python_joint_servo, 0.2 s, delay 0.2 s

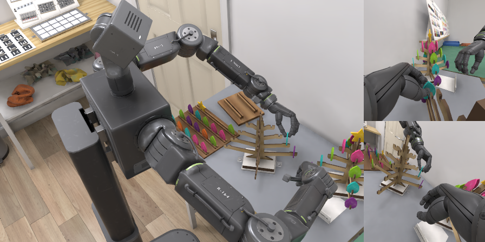R joints 41 81 -63 106 115 -37 -32, 445 -299 142, -9 28 -95, 78 61 11, 14, tips 12 28 104, 18 55 105, 4 55 105, -10 61 102, -23 63 92. L joints 89 10 -123 74 10 12 131, 534 -136 161, -32 -58 -75, -78 61 -14, 0, tips 11 -34 103, 18 -47 105, 5 -47 105, -10 -61 102, -23 -63 92. Torso joints 844. Base. Camera -123 -820 1139, 27 68 -69, 87 -48 -13
right.servo_j([0.718, 1.406, -1.093, 1.847, 2.002, -0.642, -0.553])
right.gripper.move(0.014)
right.move_thumb(0.012, 0.028, 0.104)
right.move_index(0.018, 0.055, 0.105)
right.move_middle(0.004, 0.055, 0.105)
right.move_ring(-0.010, 0.061, 0.102)
right.move_little(-0.023, 0.063, 0.092)
left.servo_j([1.555, 0.177, -2.143, 1.299, 0.166, 0.204, 2.291])
left.gripper.move(0.000)
left.move_thumb(0.011, -0.034, 0.103)
left.move_index(0.018, -0.047, 0.105)
left.move_middle(0.005, -0.047, 0.105)
left.move_ring(-0.010, -0.061, 0.102)
left.move_little(-0.023, -0.063, 0.092)
torso.move(0.844)
base.move(0.000, 0.000, 0.000)

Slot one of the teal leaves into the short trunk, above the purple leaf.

right.move_index(0.017, 0.055, 0.105)
left.servo_j([1.503, 0.170, -2.128, 1.259, 0.156, 0.211, 2.260])
left.move_thumb(0.012, -0.041, 0.101)
left.move_index(0.018, -0.044, 0.104)
left.move_middle(0.004, -0.044, 0.104)
left.move_ring(-0.010, -0.062, 0.102)
left.move_little(-0.023, -0.064, 0.092)
